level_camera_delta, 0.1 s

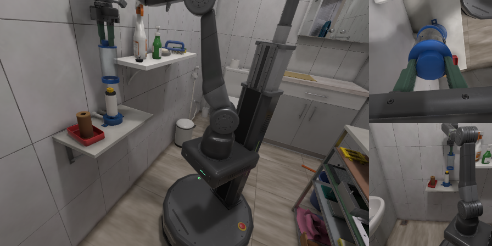R -309 93 785, 0 100 0, 85 0 -53, 42. Base. Camera 443, 5 49 87, 99 -11 0

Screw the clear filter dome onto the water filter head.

R503498482499454501489
